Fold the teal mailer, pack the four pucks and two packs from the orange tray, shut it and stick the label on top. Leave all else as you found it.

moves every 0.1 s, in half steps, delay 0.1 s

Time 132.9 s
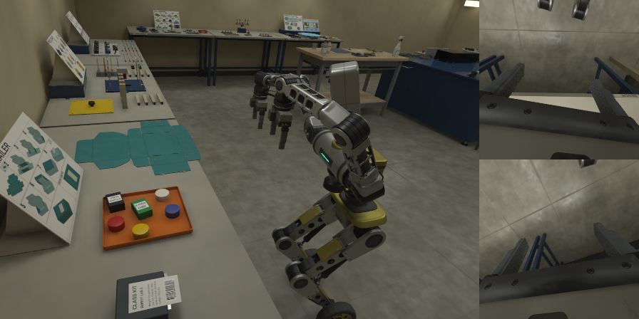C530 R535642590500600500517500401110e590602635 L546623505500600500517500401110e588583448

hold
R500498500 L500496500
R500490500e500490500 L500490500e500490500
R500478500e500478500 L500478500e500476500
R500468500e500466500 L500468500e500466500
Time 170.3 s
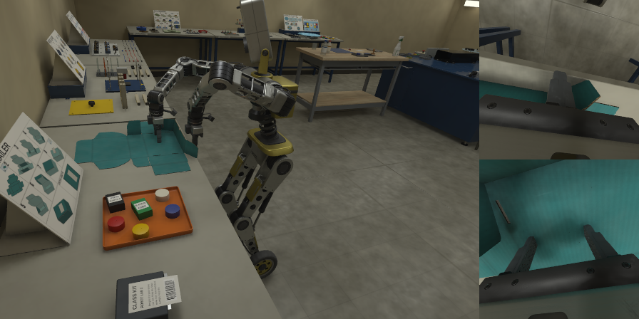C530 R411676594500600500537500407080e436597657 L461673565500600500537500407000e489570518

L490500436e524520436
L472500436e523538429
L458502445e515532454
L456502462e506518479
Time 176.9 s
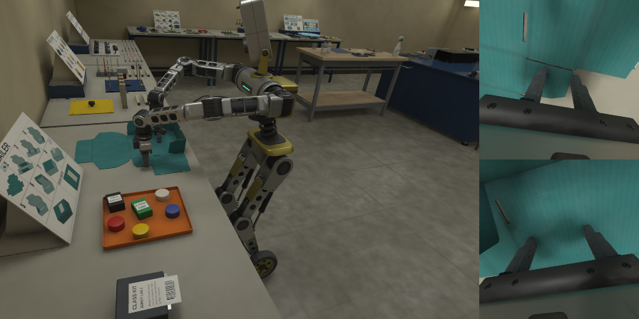C530 R411676594499600500537500407080e436597658 L412674532497600508537509408041e483600518

L493466519519502507500
L490462524524502510500
L488460532528500512500
L485460537530500511500
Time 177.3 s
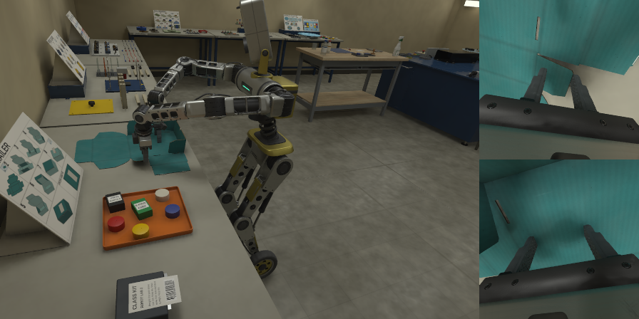C530 R411676594499600500537500407080e436597658 L411666534491597521536523410041e486597512

L482464549530500511500
R503522504 L479472554525500508500
L477486562517502506500
R502522505 L475500568510502503500
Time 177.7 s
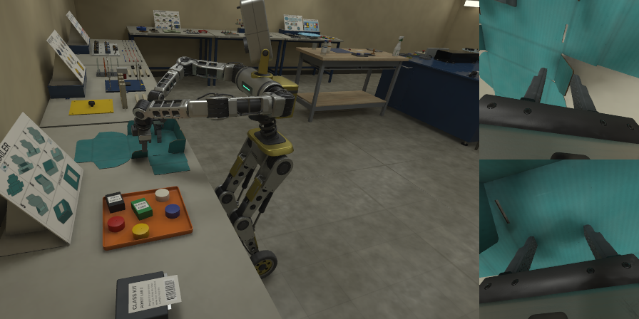C530 R411676594499600500537500407080e436597658 L408657542484591538534541415041e486596511

L474518570506500501500
L475536568506500501500
L477554558
L480562548504500500500
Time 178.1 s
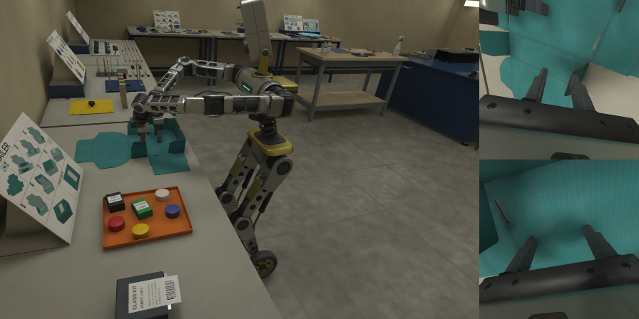C530 R411676594499600499537500407080e436597658 L403659556484590541533544417040e481601523

R503522508 L484542537
L488540523504500502500
L491528513
L495516506
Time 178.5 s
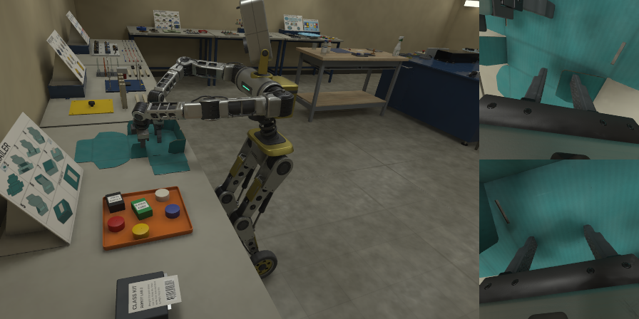C530 R411676594499600499537500407080e436597658 L400668563483588544533547418040e480607531

hold
hold
hold
hold
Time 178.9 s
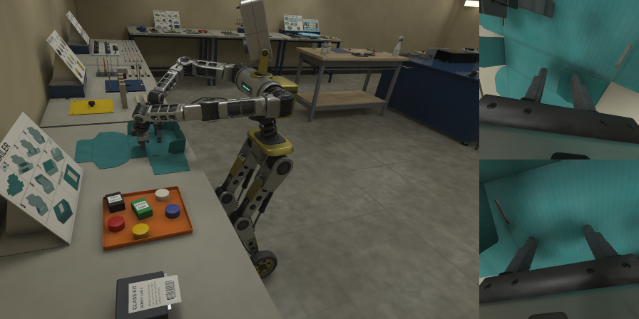C530 R411676594499600499537500407080e436597658 L400669563483588544533547418040e480608531

hold
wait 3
L497500501
hold
hold
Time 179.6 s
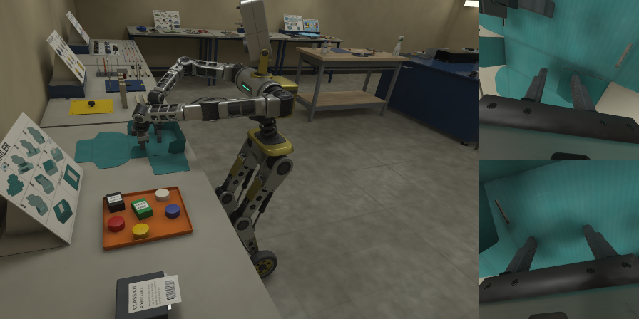C530 R411676594499600499537500407080e436597658 L400668563483588544533547418040e480607531

hold
L502482492485500503500
L508464479472500506500e507432452
L514460464466498505500
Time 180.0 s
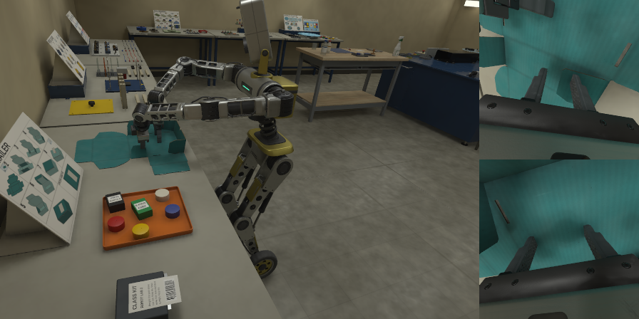C530 R411676594499600499537500407080e436597658 L400665562481591537532541415040e480600526

L517470457464496504500
L517484453464496504500
L515500449467494503500
L494518454472494502500
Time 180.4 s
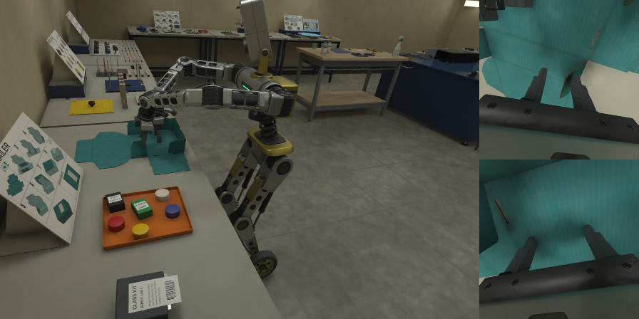C530 R411676594499600499537500407080e436597658 L404660552476597511533519408040e482588521

L473530460477496502500
L463536463479496503500
L464534466481496502500
L477522479488498501500
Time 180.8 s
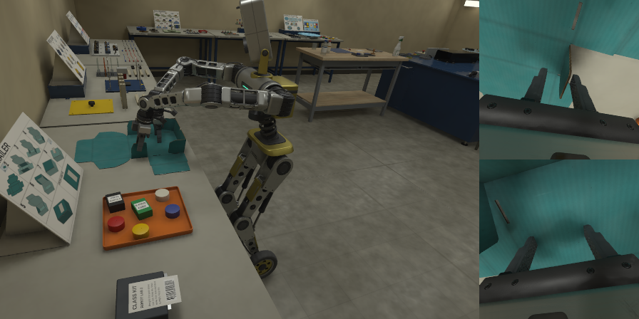C530 R411676594499600500537500407080e436597658 L399666543475596493537503407040e479595530

hold
hold
L497502501500500500493
hold
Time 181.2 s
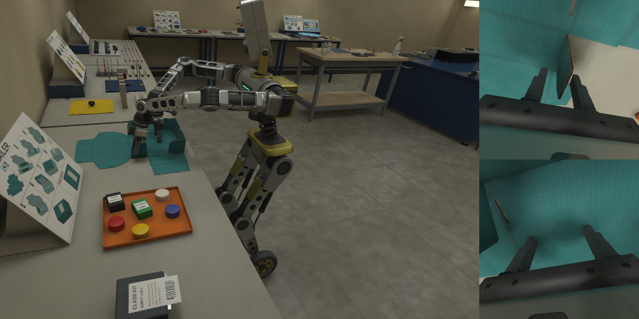C530 R411676594499600499537500407080e436597658 L397667542474596490537500407040e479596531

hold
L499502502500500500493
hold
L498502499498500499493
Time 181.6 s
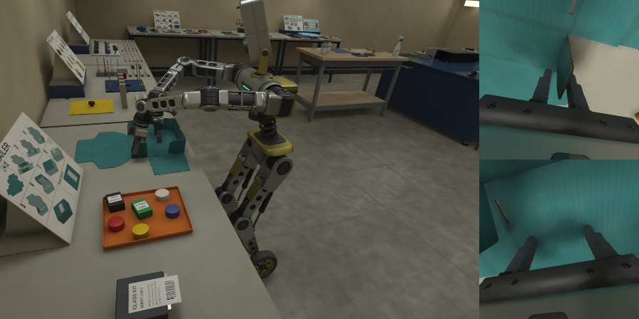C530 R411676594499600499537500407080e436597658 L397668542474596490537500407026e479596531

hold
L497502501500500500493
hold
L497502501500500500496
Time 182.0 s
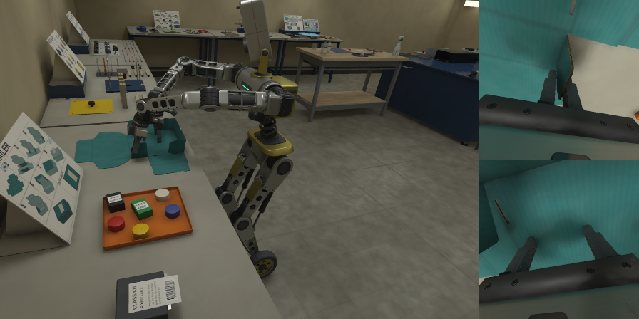C530 R411676594499600499537500407080e436597658 L397668542474596490537500407012e479596531

hold
L498502499501500498497
hold
hold
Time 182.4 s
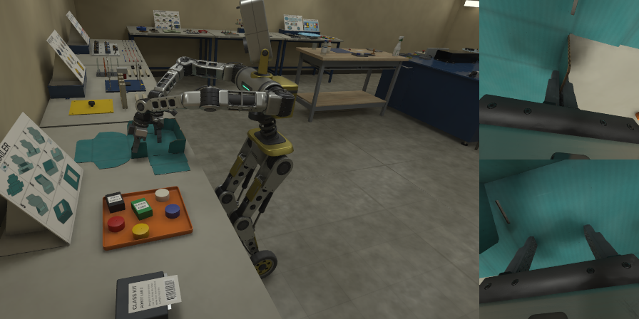C530 R411676594499600499537500407080e436597658 L397667542474596490537500407003e479596531

hold
hold
L503498499
L510492503
L517484506
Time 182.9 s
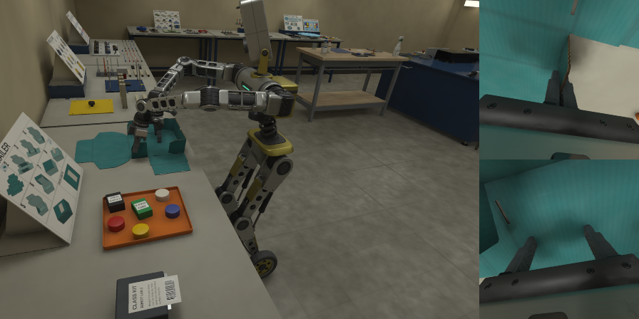C530 R411676594499600500538500407080e436597658 L398667542474596490537500407002e479595530

L524476510
L530474515
L535476520503502495504
L537480523
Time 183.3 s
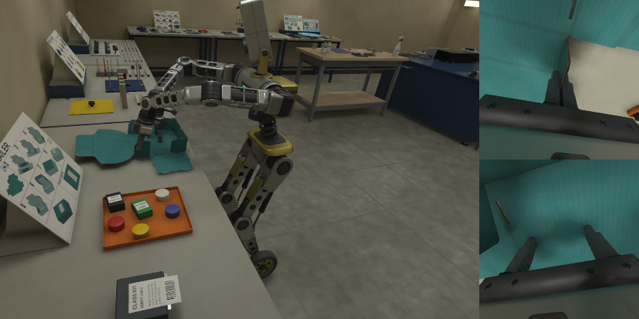C530 R412675594501600498539498408080e436597659 L403664543472595488538499408003e481587525

L539484524
L539490524
L538494526
L538500526
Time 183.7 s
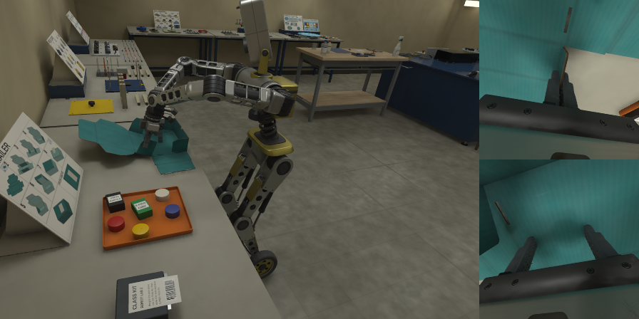C530 R412676594501600499539499408080e436597659 L410662545473595488539499408004e484581522

L538504526
L537510525
R495522502 L536516527503506495504
L538526526
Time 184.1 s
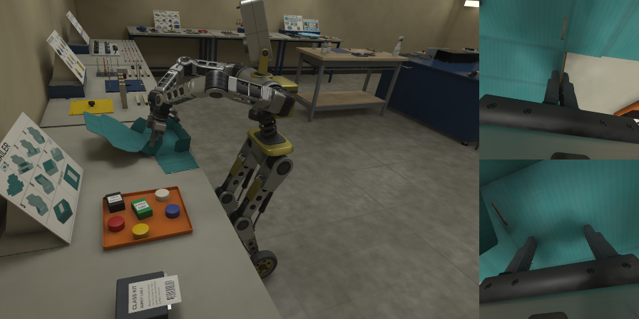C530 R412676595500600500538500408080e436597658 L416662548471595487540500408004e485577520

L537534525e500516487
L535540524e497528483
L532548521e497528487
L525552517
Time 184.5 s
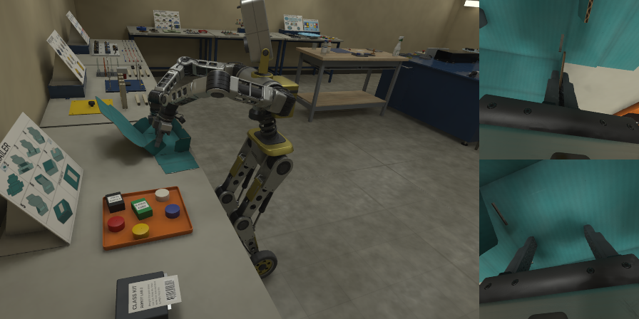C530 R412676595500600500538500408080e436597658 L421664550470595488539500408004e486577518

L518556514
L511556510
L507558508
L505558507
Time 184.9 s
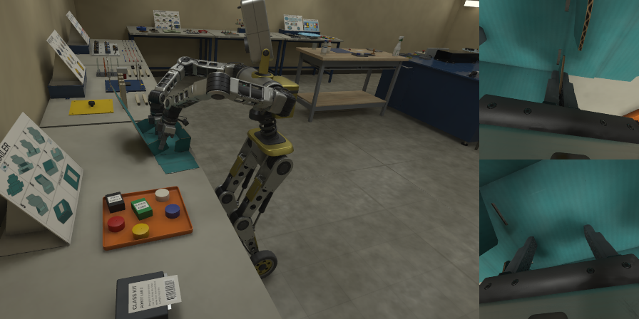C530 R412676595499600500538500408080e436598658 L424668552472595488539500408004e486579518

L504558506e491542495
L500554504503504495504e493544492
L497550501503504495500e496540491
L495544502e495534497
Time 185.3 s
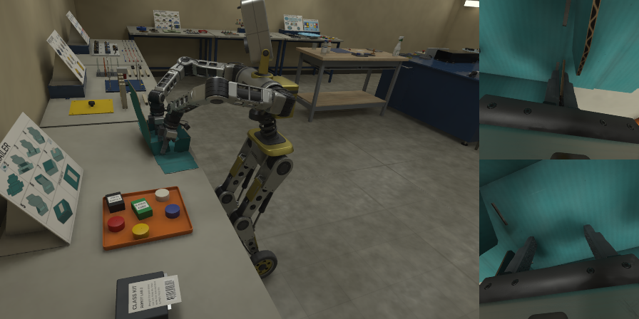C530 R412676595499600500537500407080e436598658 L425673553472595489538500408003e485584517

L493542501
L494540499
L496534500
hold
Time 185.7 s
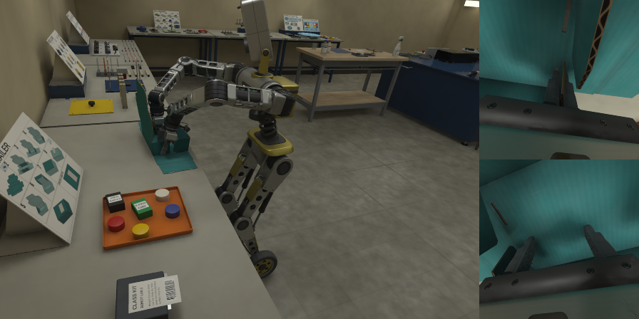C530 R412676595499600500537500407080e436597658 L425675553472595488538500408003e485585517

hold
R497520501
R497516501
R497504501
R497486501
R496454500
R497426501e504456509
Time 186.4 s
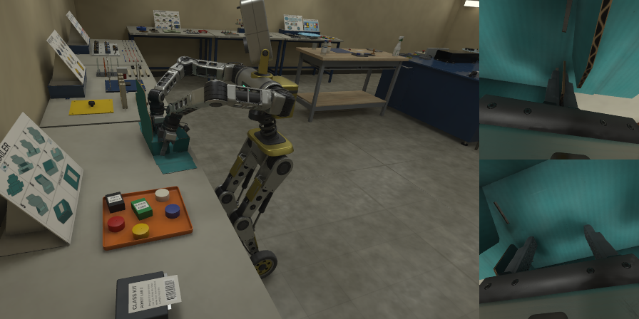C530 R412671595500600500537500407080e436595659 L425675553473596489538500407003e485586517

R506406505
R520400517
R554432539501494498500
R584474560501490498500
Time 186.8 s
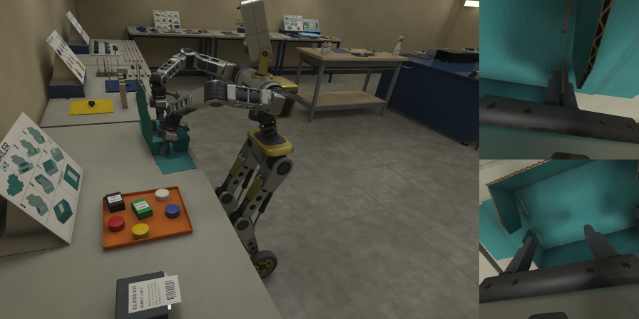C530 R418652599499600500539500408080e439586667 L425675553473596489538500407003e485586517

R596500571501490498500e532496588
R594512568501490498500e534500580
R569540550
R537560530
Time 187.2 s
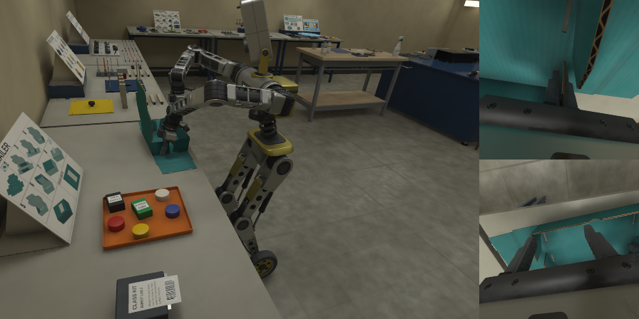C530 R437654613499600500544500410080e445586683 L425675553473596489538500407003e485586517

R502552510
R477530497
R464514491
R462506492
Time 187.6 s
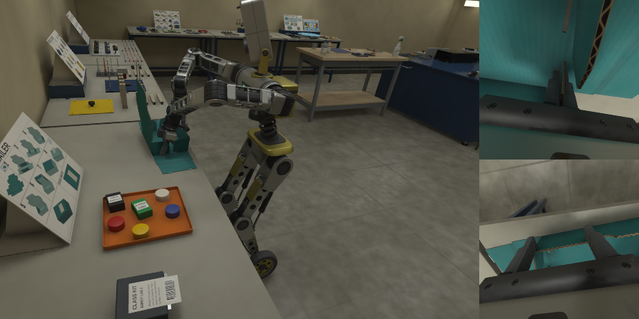C530 R435661614500600500544500410080e445590683 L425675553473595489538500407003e485585517

R469504504500498500500
R478504520
R483502547
R484504572500500500525
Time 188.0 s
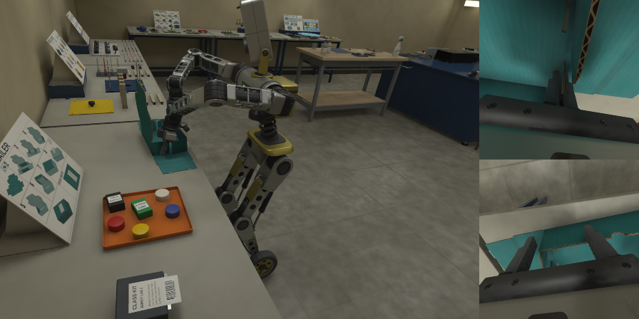C530 R430661618500600500545500411080e447591687 L425675553473596489538500408003e484586517

R468506594496500498500e551510571
R448508603495500497500
R428508598496500496500
R415510580496500496500
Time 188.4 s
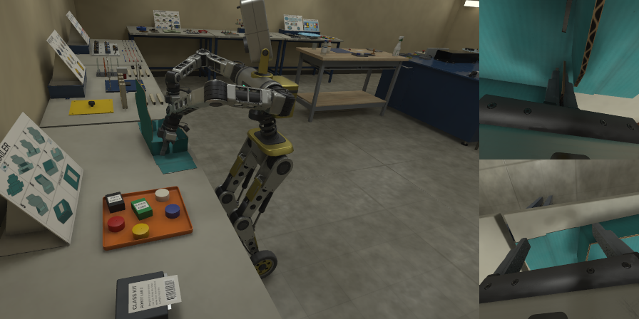C530 R420662640501600497545497411105e458594701 L425675553473595489538500408003e484586517

R398510533
R386512490e446494439
R397522468e440492425
R421532471
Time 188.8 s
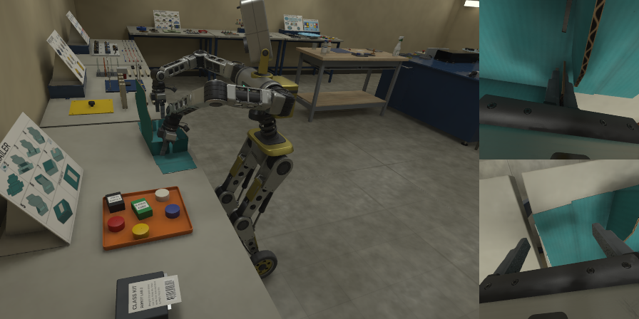C530 R399665642503600495545495411105e449593691 L425675553473595489538500408003e485586517

R454544484
R482548491
R496532496
R497514496
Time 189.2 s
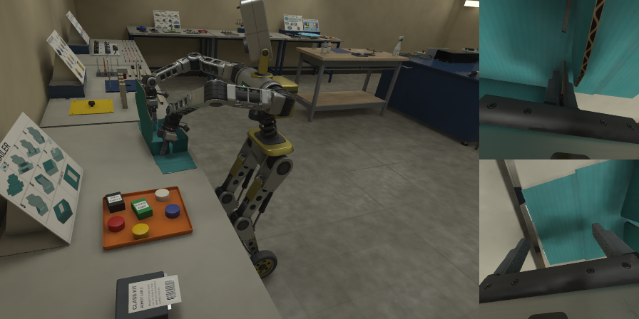C530 R393673640502600496545495411105e445596685 L425675553473595489538500408003e485586517

hold
hold
R496512494 L505528498
R496520489 L509526500
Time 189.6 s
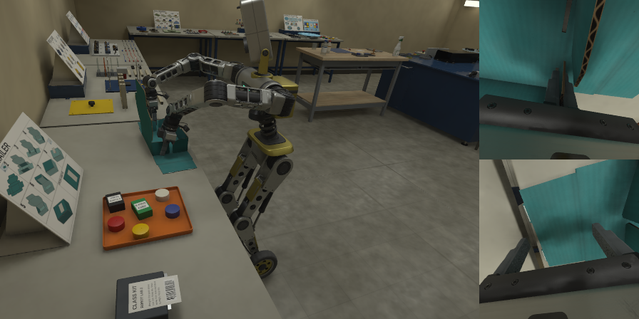C530 R393674640502600496545495411105e445597685 L425675553472595489538500408003e485586517

R499520488
R504512488
R505506487
R505504485 L508526502
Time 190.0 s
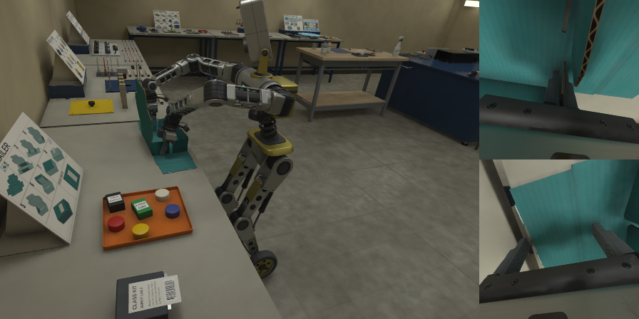C530 R393676638501600496545496411106e444598684 L425675553472595489538500408003e485585517

R509504482 L507526504
R510502480 L506526505
R510496480
R511488479497500496500
R512476477492500494500
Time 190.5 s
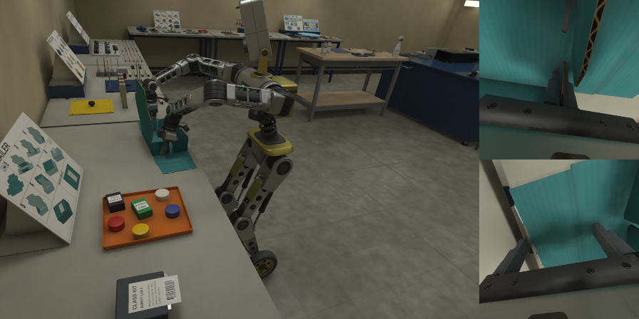C530 R393676638501600496545496411108e444598684 L425675553473595488538500408003e485585517

R513460475486498493500
R513444471479498492500
R505450487477502488500
R505454485472502484500
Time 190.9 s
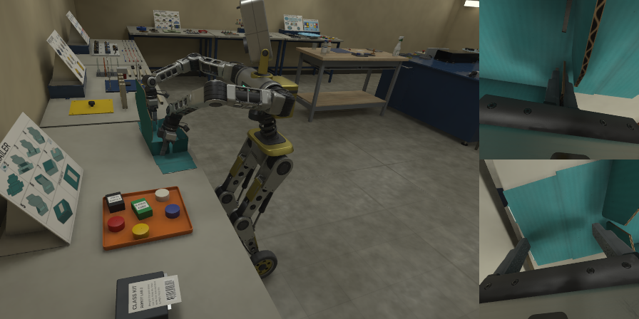C530 R395668634507599485545484412105e446596686 L425675553472595489538500408003e485585517

R509452478472500484500e508496511
R513456471473500486500e505494507
R515464465479500489500e503496504 L507526504
R522476453488500492500e499498497 L508526502
